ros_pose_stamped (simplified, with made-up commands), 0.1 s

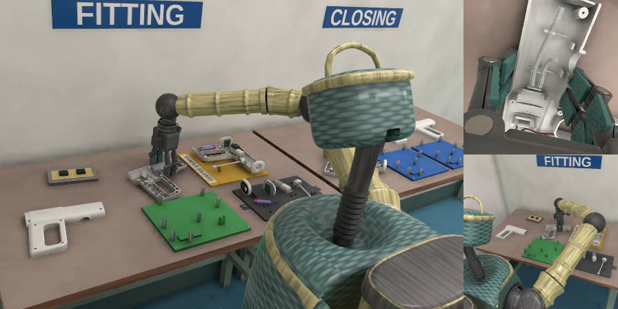R 891 -57 17, 4 1 -100, -97 -22 -4, 64. Camera -377 594 791, 72 -54 -44, -54 -83 12
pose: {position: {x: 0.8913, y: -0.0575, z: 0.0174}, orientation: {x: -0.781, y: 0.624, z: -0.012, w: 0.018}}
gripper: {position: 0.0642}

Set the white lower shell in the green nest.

pose: {position: {x: 0.8906, y: -0.0567, z: 0.0345}, orientation: {x: -0.782, y: 0.623, z: -0.014, w: 0.020}}
gripper: {position: 0.0599}
